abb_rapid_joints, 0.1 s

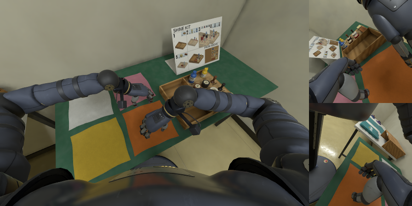R joints 53 38 -72 134 79 -69 -22, 271 -15 114, 0 2 -100, -33 94 2, 55, tips 15 12 124, 21 82 125, 4 82 125, -12 83 122, -28 85 109. L joints 69 44 -83 120 70 -53 5, 429 40 114, 1 -1 -100, -33 94 -1, 55, tips 15 -12 124, 21 -82 125, 4 -82 125, -12 -83 122, -28 -84 109. Torso joints 695. Base. Head -3 57. Camera 120 -4 593, 54 -3 -84, -5 -100 0
T_ROB_R: MoveAbsJ [53.5,38.0,-72.2,133.7,78.9,-69.1,-22.4], vmax, fine, tool0;
T_ROB_R: g_MoveTo 55.2;
T_ROB_R: Set_thumb [14.6,11.8,124.5];
T_ROB_R: Set_index [20.8,82.0,125.4];
T_ROB_R: Set_middle [4.0,82.1,125.2];
T_ROB_R: Set_ring [-12.1,82.8,121.6];
T_ROB_R: Set_little [-27.6,84.6,109.3];
T_ROB_L: MoveAbsJ [69.1,43.9,-82.8,119.8,69.7,-53.3,5.4], vmax, fine, tool0;
T_ROB_L: g_MoveTo 54.7;
T_ROB_L: Set_thumb [15.0,-12.2,124.3];
T_ROB_L: Set_index [20.9,-81.8,125.1];
T_ROB_L: Set_middle [4.1,-82.1,125.2];
T_ROB_L: Set_ring [-12.3,-82.9,121.6];
T_ROB_L: Set_little [-27.7,-84.5,109.3];
Set_torso [695.1];
Set_base [0.0,0.0,0.0];
Set_head [-2.9,57.4];

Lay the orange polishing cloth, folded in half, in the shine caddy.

T_ROB_R: MoveAbsJ [53.9,37.9,-71.8,133.9,79.4,-69.4,-21.9], vmax, fine, tool0;
T_ROB_R: g_MoveTo 55.5;
T_ROB_R: Set_thumb [14.8,11.5,124.5];
T_ROB_R: Set_index [21.2,81.8,125.4];
T_ROB_R: Set_middle [3.9,82.3,125.2];
T_ROB_R: Set_ring [-12.2,82.6,121.6];
T_ROB_R: Set_little [-27.5,84.7,109.5];
T_ROB_L: MoveAbsJ [69.5,44.0,-82.5,120.0,70.2,-53.6,5.5], vmax, fine, tool0;
T_ROB_L: g_MoveTo 54.5;
T_ROB_L: Set_thumb [15.0,-12.0,124.3];
T_ROB_L: Set_index [21.7,-81.7,125.1];
T_ROB_L: Set_middle [4.0,-82.3,125.1];
T_ROB_L: Set_ring [-12.3,-82.7,121.6];
T_ROB_L: Set_little [-27.9,-84.9,109.1];
Set_torso [670.9];
Set_head [-3.1,57.3];
